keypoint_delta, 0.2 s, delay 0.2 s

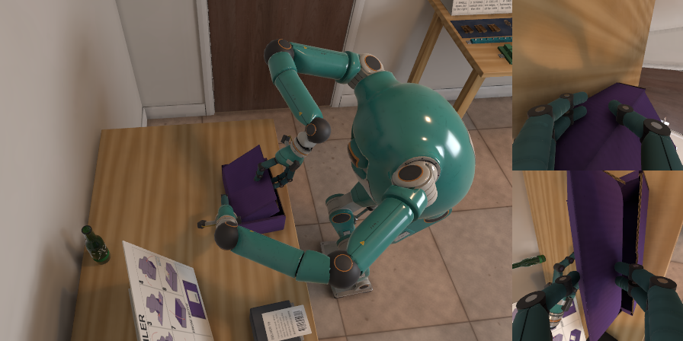R 63 1032 772, -56 82 -13, 80 58 18, 49, tips 0 -34 146, 12 32 147, -12 33 147. L -66 1120 719, -8 64 76, -8 -77 63, 30, tips 0 24 146, 12 -22 146, -12 -23 147. Base. Camera 1172, 2 79 62, 100 -3 0

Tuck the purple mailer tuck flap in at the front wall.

R504516501509509502504501501t500501499i500499500m500499499 L501500499499496502500503497t500499499i500500500 B500500500
